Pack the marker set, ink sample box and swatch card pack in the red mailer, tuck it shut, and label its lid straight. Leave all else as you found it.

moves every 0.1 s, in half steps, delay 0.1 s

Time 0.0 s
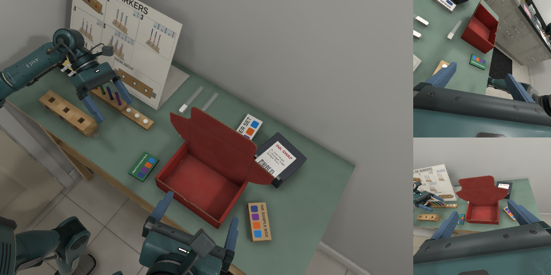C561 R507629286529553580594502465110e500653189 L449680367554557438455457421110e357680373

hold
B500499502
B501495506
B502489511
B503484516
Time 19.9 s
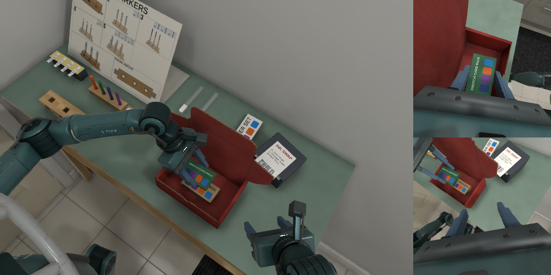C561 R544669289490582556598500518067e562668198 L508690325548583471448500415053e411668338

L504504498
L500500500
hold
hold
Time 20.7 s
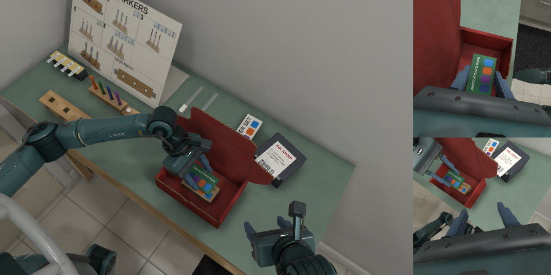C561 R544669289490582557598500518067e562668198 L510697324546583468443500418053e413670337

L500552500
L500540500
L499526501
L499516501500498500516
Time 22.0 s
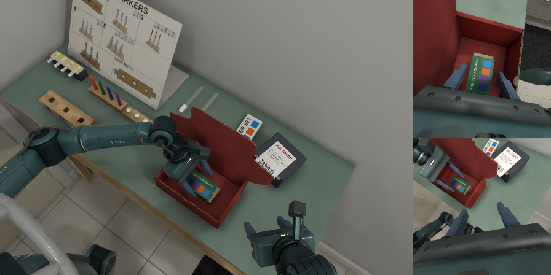C561 R544669289489582557598500518067e562668198 L510704324546583468444500417069e411675336

L482428475
L473436459500502500481
L467470448499502499500
L465508446499500499469
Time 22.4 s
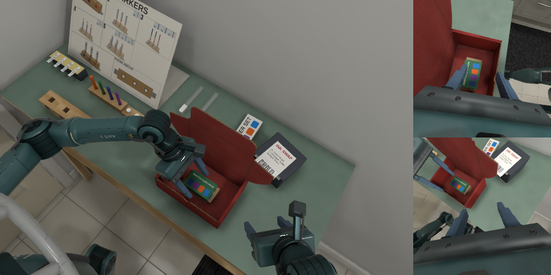C561 R544669289489582557598500518067e562668198 L506690317547583469444500417060e410669338

L473526459499500499500
L485524475499502499500
L494516489
hold
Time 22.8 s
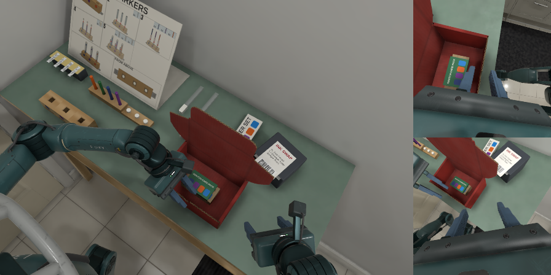C561 R544669289489582557598500518067e562668198 L501694310547582468443500418034e405672338

hold
hold
L501512501
L501524501
L500536500
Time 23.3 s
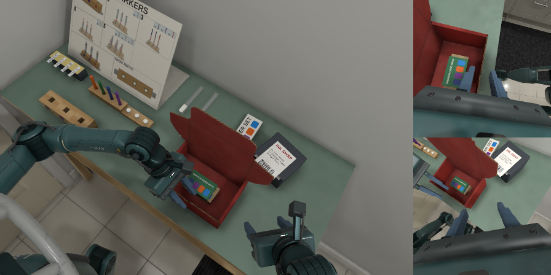C561 R544669289489582557598500518067e562668198 L501695310547582468443500418034e405673338

L500540500
L500536500
L500530500
L500518500
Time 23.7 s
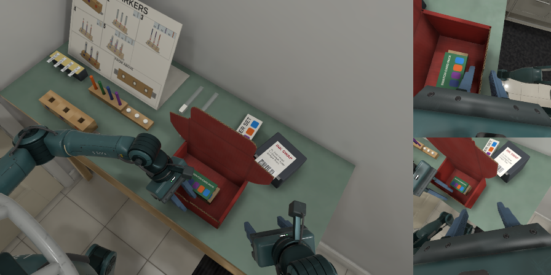C561 R544669289490582557598500518067e562668198 L501703310547582467443500418034e403677337

L500506500
hold
L500500500500500500466
hold
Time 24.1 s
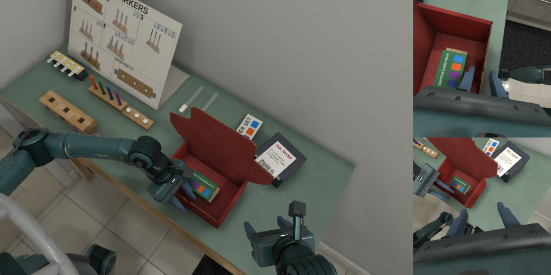C561 R544669289490582557598500518067e562668198 L501705310547582467443500418034e403678337

hold
hold
hold
hold
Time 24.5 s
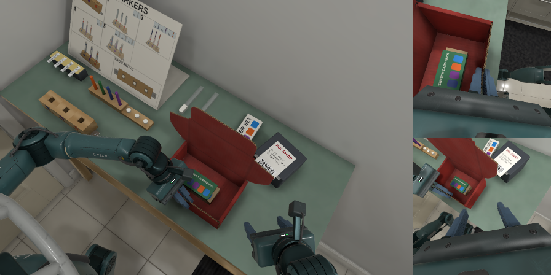C561 R544669289490582557598500518067e562668198 L501705310547582468443500418003e403678337

L497500500
L487498505
L476498511
L461500516
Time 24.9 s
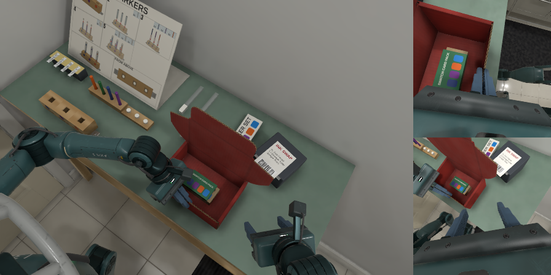C561 R544669289489582557598500518067e562668198 L500705310547582467443500418003e402678337

L448500520
L441500522
L439500525
L439500525
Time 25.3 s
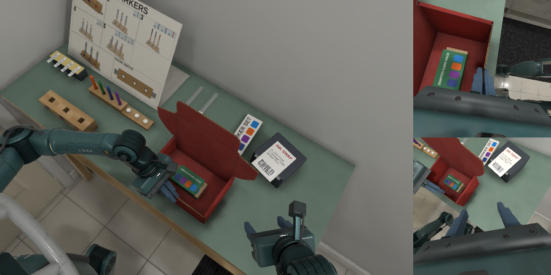C561 R544669289489582557598500518067e562668198 L490705314547582468443500418003e392679338

L439500525
L439500525
L437500526
L440500524
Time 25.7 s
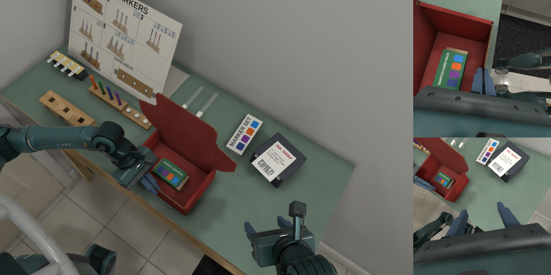C561 R544669289489582557598500518067e562668198 L476705319547582468443500418003e378679338

L444500522
L457500517
L469500513500498500521
L483500506
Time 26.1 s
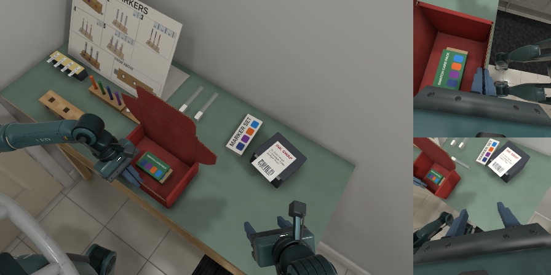C561 R544669289489582557598500518067e562668198 L465705323547582468443500418003e366678337

hold
hold
hold
hold
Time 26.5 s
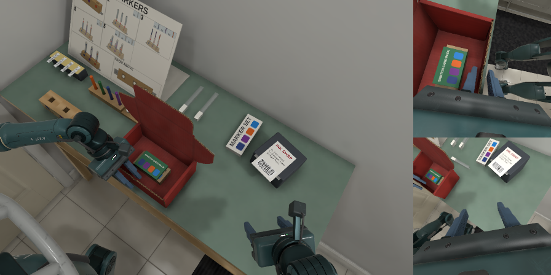C561 R544669289489582557598500518067e562668198 L462705324547582468444500417024e364677336

R505510515500504500500 L500484503
R510520534500508500503 L499468504500498500500
R513524545500514500500e509474517 L498456509500492500500
R512522552500518500500e510506545 L493452513499488499500
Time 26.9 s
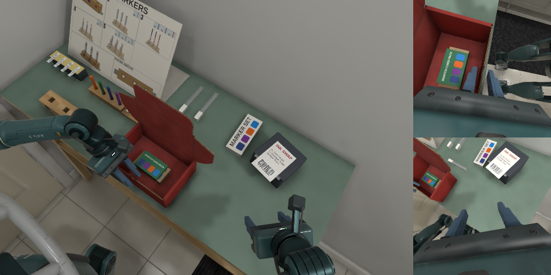C561 R545672293492582557599500514070e563665198 L462701325548582469445500417024e364676337

R511522559500518500500 L492450517499486499500
R511524573499522499500 L488442527500480500500
R511526592499528499500 L480430539500472500500
R507524607499530499500 L469430548499468499500
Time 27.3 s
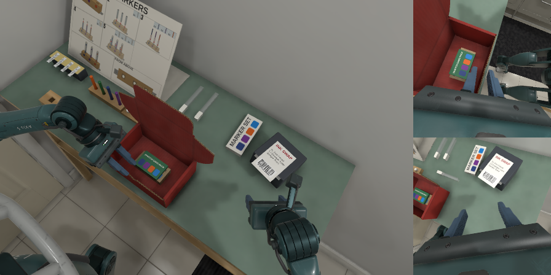C561 R548677308501582557600500499070e565670212 L460689330552582475457500410024e362671338

R506522609499528499504 L461438551499466499500
R504520607499526499500 L451446553499466499500
R504520607501524499500 L443456553500466500500
R506522609501524499500 L433468555500466500500
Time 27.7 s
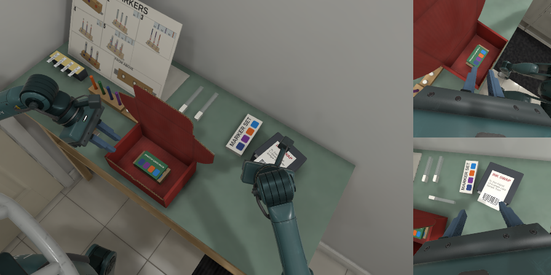C561 R549681331512583554598500479074e561676238 L451676341557581488480500402024e354664336

R506526609501522499503 L423476557499466501500
R506528606504520498500 L423484557500466503500
R507530604504520498500 L428488554501468501500
R510536604506520497500 L444490546501476501500
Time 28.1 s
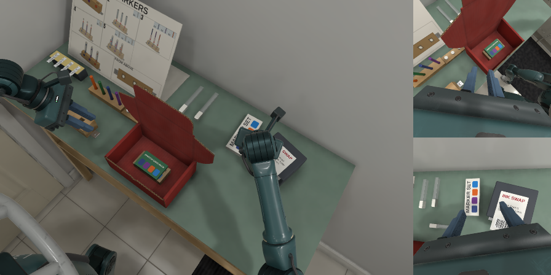C561 R549686351520583552594499465077e553676258 L437671351558582501503500400024e341659330

R511542603507518498500 L460492537500484500500
R514552594507518498500 L480494522500490500500
R513560583507518498500 L492498509
R511558559507514498500e463492537
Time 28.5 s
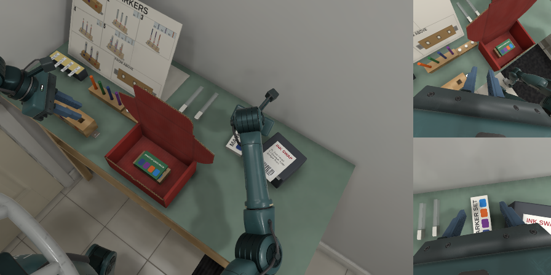C561 R551696375530580551587499451077e541674274 L427670359557582510517500401024e335658325

R508552532e484496515
R506534511503504500500e496500502
R501518501
hold
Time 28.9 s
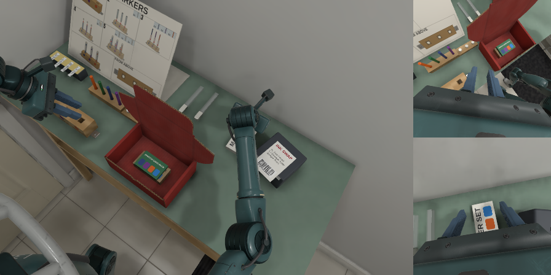C561 R553704382533579552585499447077e535673279 L427669359557582510517500401024e335658325

hold
hold
hold
R502514504
R503528508
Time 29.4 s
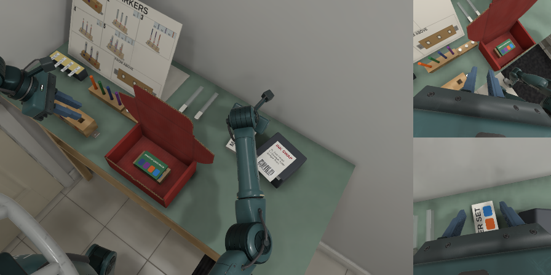C561 R553704382533579552584500447077e536673279 L427670359557582510517500401024e335658325

R505538510
R506536508
R503528506e497498503
R500520503e503494500
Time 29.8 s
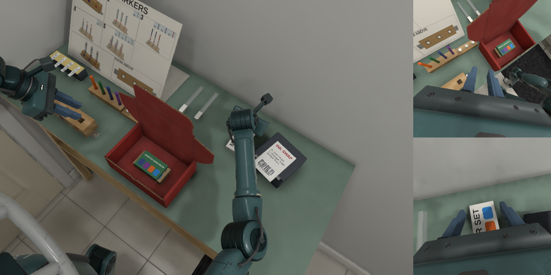C561 R554711384533579552584500447077e533674280 L427670359557582510517500401024e335658325

hold
hold
hold
R500502500500500500460
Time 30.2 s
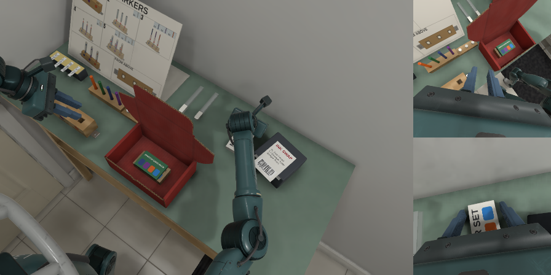C561 R554714384533579552585500447077e533673280 L427670359557582510517500401024e335658325

R500502500500500500460
R500500500500500500460
R500500500500500500460
R500500500500500500460
